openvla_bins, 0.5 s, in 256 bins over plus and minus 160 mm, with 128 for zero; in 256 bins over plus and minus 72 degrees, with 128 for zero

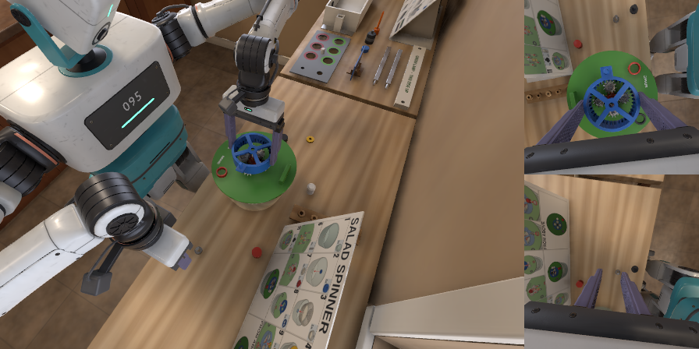R -178 169 533, 1 51 86, -88 -40 25, 40. L -25 -61 679, -4 61 79, -90 -37 24, 109. Base. Camera 745, -1 -51 -86

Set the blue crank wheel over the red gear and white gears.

128 128 128 128 128 128 79 129 138 143 128 128 129 198 128 128 128
